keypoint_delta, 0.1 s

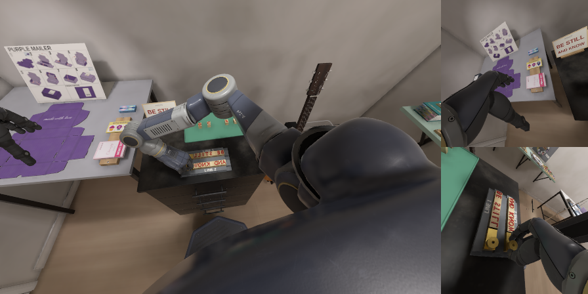R -157 577 276, 0 100 0, 97 0 -23, 17, tips 15 31 124, 24 62 125, 6 62 125, -10 40 61, -21 40 56. L -469 302 207, 0 100 0, 51 0 -86, 96, tips 15 12 123, 21 -106 124, 4 -106 125, -13 -107 122, -28 -104 102. Base. Head -31 57. Camera 1443, 0 84 54, 100 0 0

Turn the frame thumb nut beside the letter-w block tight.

R500500500517499505481499497t503519494i498489497m499489496r500500497l501501498 L500500500 B500500500
